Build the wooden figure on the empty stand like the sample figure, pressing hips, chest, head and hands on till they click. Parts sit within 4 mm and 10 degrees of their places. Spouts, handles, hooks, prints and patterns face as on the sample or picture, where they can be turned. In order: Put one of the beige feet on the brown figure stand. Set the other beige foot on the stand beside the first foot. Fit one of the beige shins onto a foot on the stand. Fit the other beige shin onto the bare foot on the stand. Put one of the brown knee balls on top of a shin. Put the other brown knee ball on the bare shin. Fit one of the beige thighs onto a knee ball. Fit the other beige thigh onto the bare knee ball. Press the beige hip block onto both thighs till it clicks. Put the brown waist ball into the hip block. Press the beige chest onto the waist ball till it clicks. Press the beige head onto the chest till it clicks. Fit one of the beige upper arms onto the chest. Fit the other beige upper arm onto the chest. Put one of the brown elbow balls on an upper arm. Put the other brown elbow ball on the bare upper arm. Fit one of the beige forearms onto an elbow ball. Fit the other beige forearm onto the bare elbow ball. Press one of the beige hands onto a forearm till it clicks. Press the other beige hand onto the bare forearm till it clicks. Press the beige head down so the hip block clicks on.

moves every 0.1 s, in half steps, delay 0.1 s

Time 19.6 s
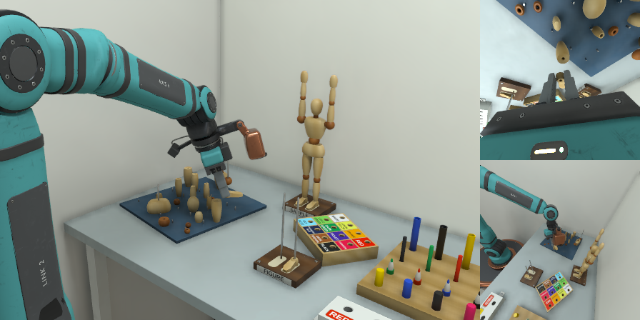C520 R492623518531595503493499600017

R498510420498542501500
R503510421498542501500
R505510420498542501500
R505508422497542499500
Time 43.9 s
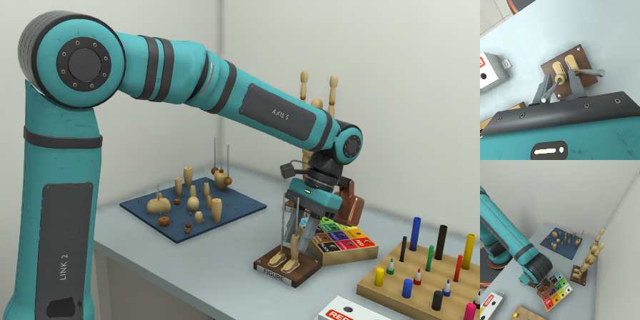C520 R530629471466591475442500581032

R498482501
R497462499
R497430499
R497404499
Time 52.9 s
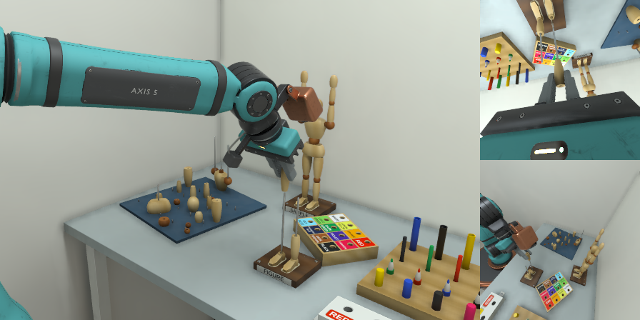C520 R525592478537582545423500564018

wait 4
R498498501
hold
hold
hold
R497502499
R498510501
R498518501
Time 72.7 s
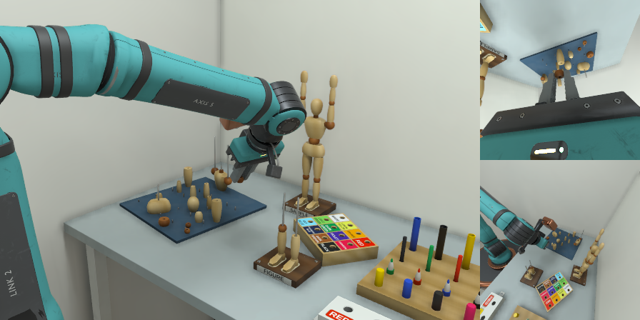C520 R504603500467581548418501442017

R582462413
R582464413
R582466413
R576474419
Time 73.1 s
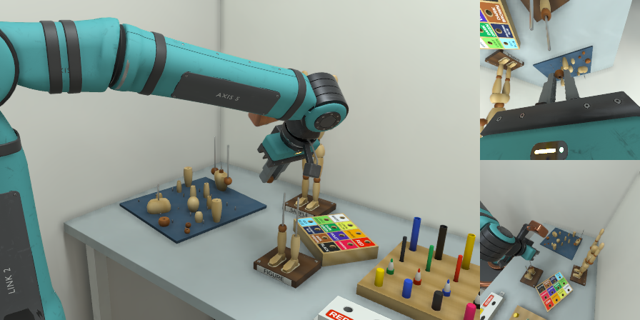C520 R518597486466581547419500442017

R567484429
R547502450
R528514471
R511520488
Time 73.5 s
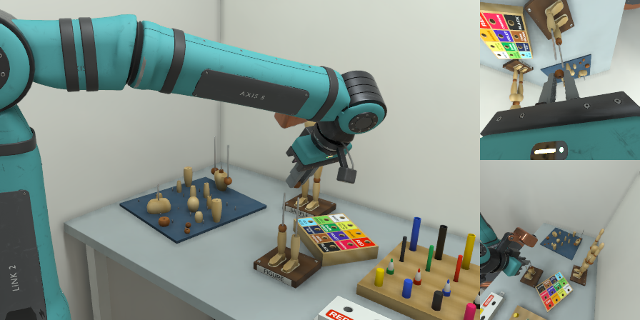C520 R530595474466581547419500442017

R503518495
R499510498
R498504501
R498500501
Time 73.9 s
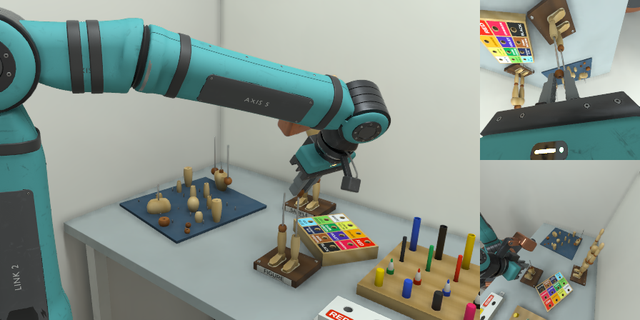C520 R531598473466582547419500442017

hold
hold
R496502499
R494508502
R494514502
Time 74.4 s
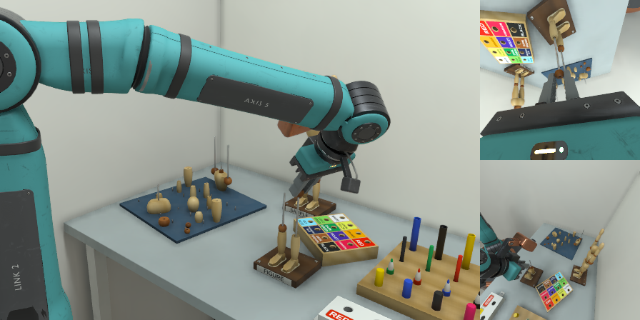C520 R531599473466582547419500442017

R496518501
R497532499
R497550499
R497566499
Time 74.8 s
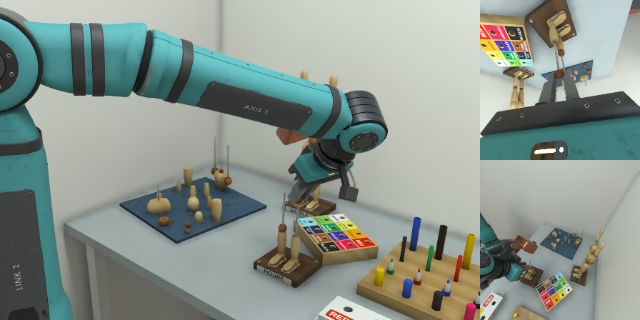C520 R530604473466582547419500442017

R497574499
R500566500
R500554500
R497536499
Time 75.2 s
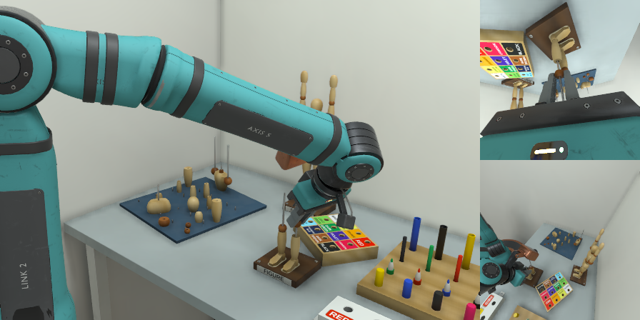C520 R530617473466582547419500442017

R497522499
R497510499
hold
hold
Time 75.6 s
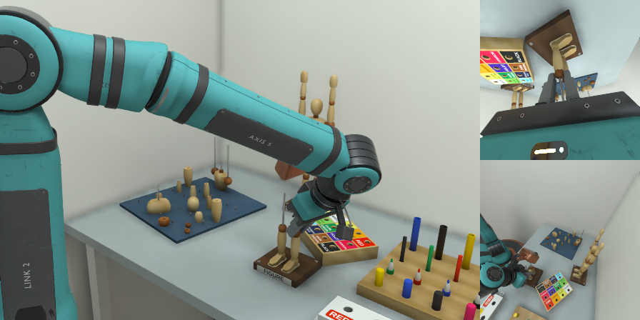C520 R530622473466582547419500442017

hold
R498498501500500500521
hold
hold
hold
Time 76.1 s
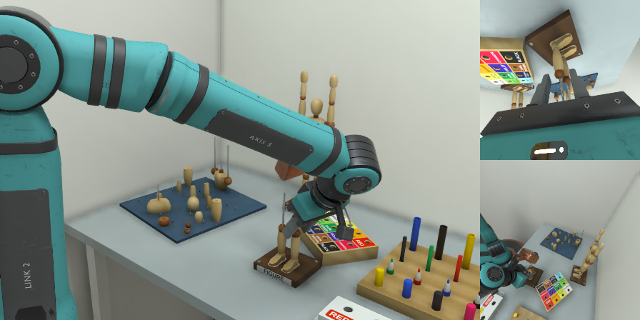C520 R530622473466582547419500442038

R496490499
R496474501
R485456511
R465446529
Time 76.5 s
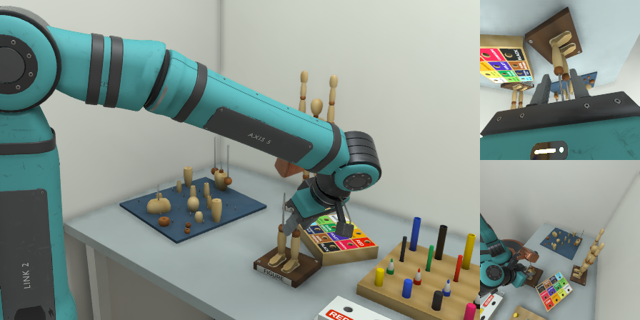C520 R530618474466582547419500442038

R441448550
R421460567
R409476579
R404490583
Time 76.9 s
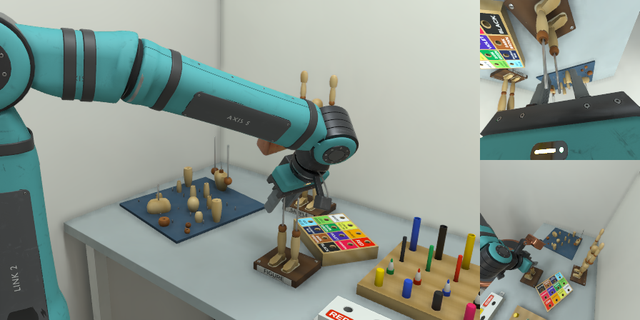C520 R519611483466582546419500442038

R402498586
R404504585502502499500
R408504590
R411504593
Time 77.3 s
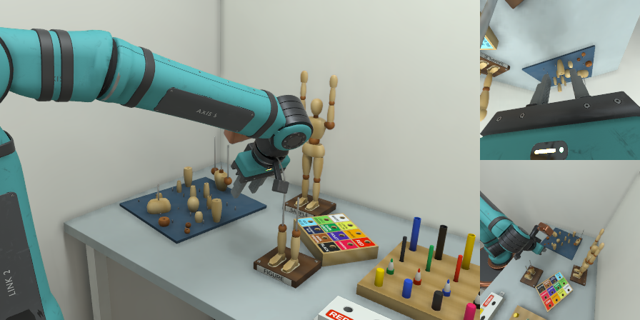C520 R499611502467582547418500442038

R417506598
R422508600
R428506605
R432506610
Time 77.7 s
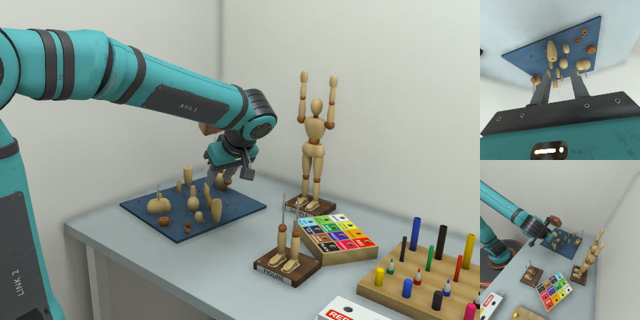C520 R484612521467582547418500442038

R437506612
R444506616501502502500
R451506618
R457506622
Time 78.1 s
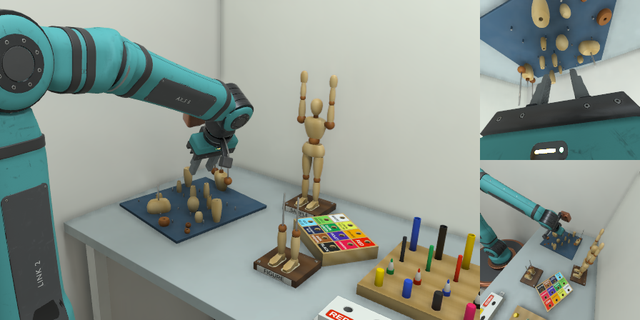C520 R475614540467582547418500443038

R459508622
R461510621
R464514618
R466518613
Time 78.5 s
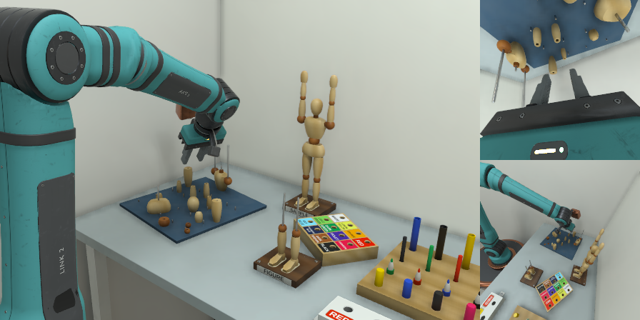C520 R466616566467582546418499443038

R471526594502502499500
R479532564
R490530533
R498524511
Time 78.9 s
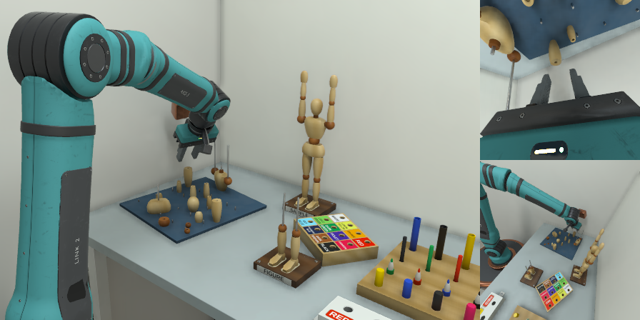C520 R462621579468582547417500444038

R501514502
R501506497
R501502497
hold
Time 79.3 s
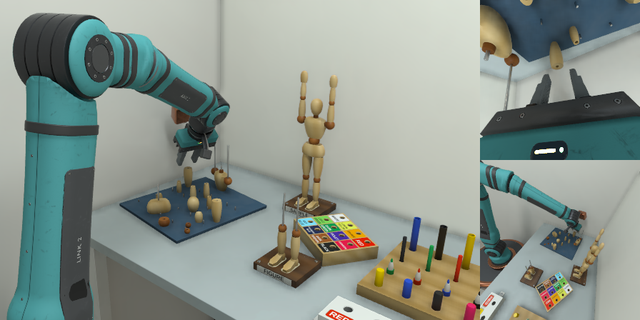C520 R462624580468582547417500444038

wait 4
R501496497
hold
hold
R503510497
R505524496
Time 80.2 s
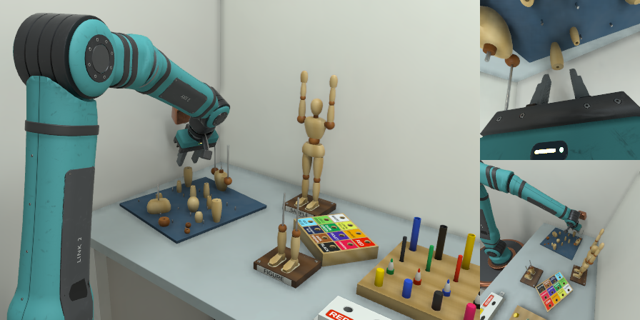C520 R462624580468582547417500444038

R503538497
R501540497
R499532498
R501518497
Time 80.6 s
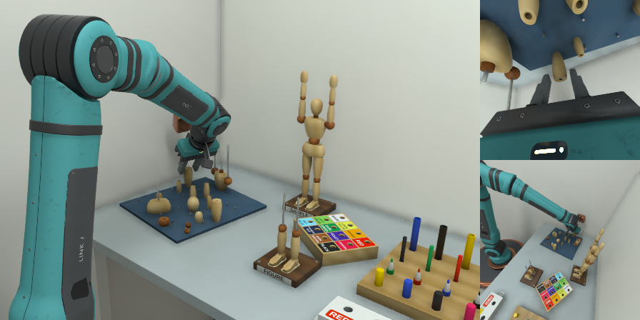C520 R463631580468582547417500444038

R501506496
R501502496
hold
R499498498
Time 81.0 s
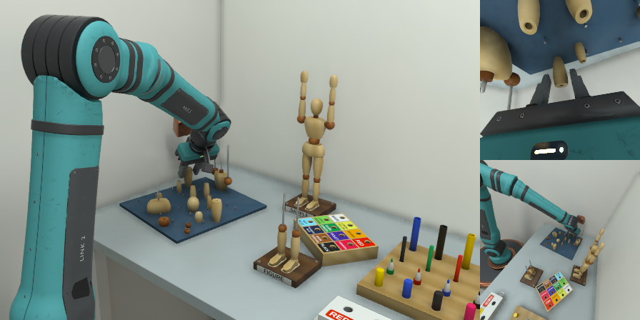C520 R463633580468582547417500444038

hold
hold
R499496498502500499462
hold
hold
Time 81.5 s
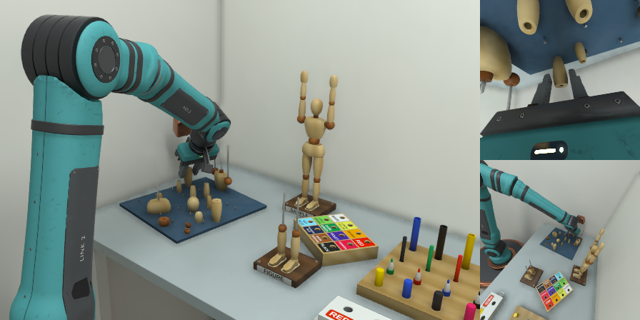C520 R463633580468582548417500444026

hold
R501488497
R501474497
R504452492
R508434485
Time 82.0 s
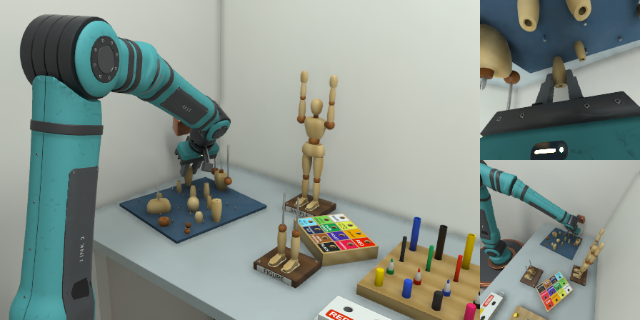C520 R463632580468582548417501444024

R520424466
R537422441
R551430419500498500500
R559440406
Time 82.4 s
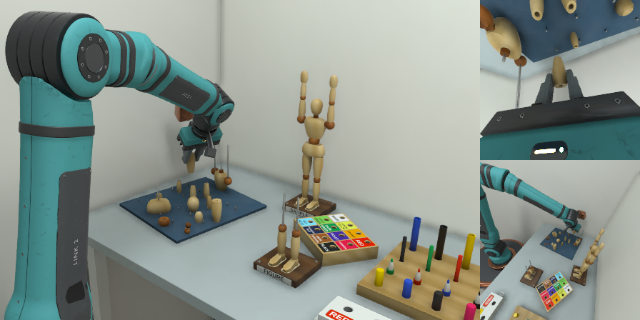C520 R466619574468582548417501444026

R562450401
R565456398
R565460398
R567464397
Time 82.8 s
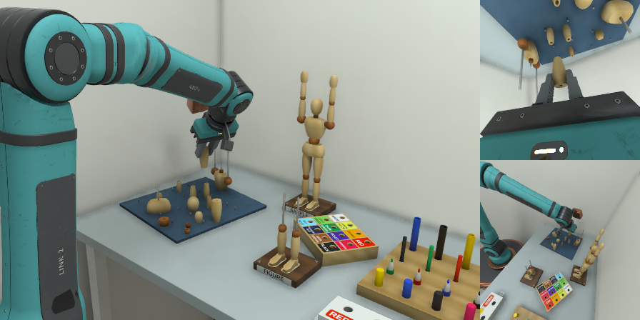C520 R477609556467581548418501443024

R567466397498498501500
R566468395
R564468396
R564468396
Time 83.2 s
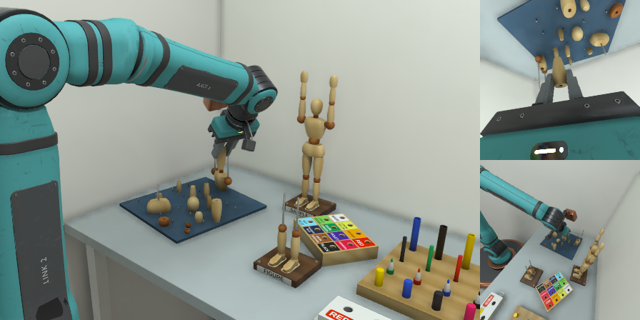C520 R490603537467581548418500442024

R566468395
R567468397
R567468397
R566468395
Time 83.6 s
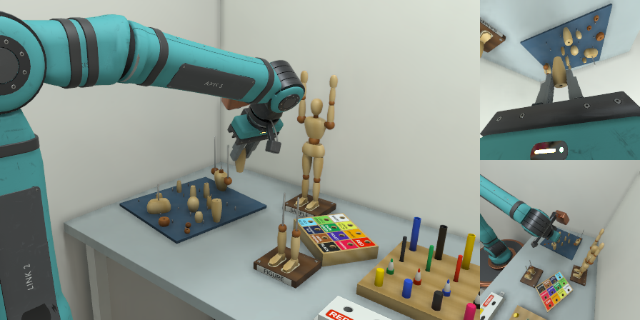C520 R502597518467581548418500443024

R566468395499498498500
R564468396
R564472396
R566474395
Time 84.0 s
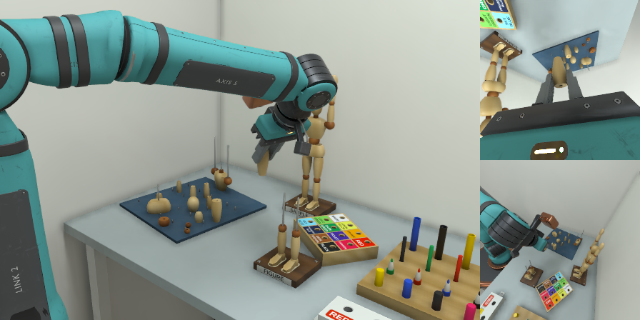C520 R516590496467581548419501442024

R565480400498498501500
R560486408
R546498425
R530512450
